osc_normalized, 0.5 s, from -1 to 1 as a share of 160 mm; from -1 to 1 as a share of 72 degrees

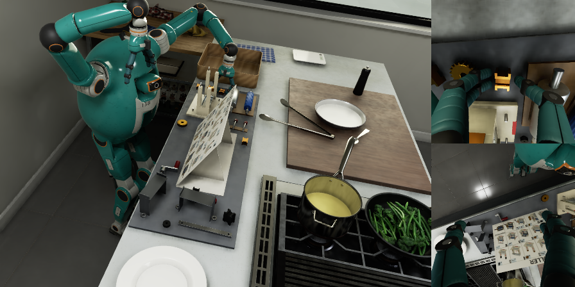R 277 -265 405, 0 0 -100, 0 100 0, 126, tips 0 -75 146, 12 74 147, -12 74 147. L 346 394 32, -3 -13 -99, 99 16 -5, 38, tips 0 28 145, 12 -27 147, -12 -27 147. Base. Camera 1018 -1273 1078, -29 73 -62, 89 45 10

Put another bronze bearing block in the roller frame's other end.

[0.000, 0.000, 0.000, 0.000, 0.000, 0.000, -1.00, 0.000, 0.000, 0.000, 0.000, 0.000, 0.000, 0.000, 0.000, 0.000, 0.000, 0.000, 0.000, 0.000, 0.000, 0.000, 0.68, 0.000, -0.057, 0.000, 0.000, 0.066, 0.001, 0.000, 0.055, 0.000, 0.000, 0.000, 0.000]
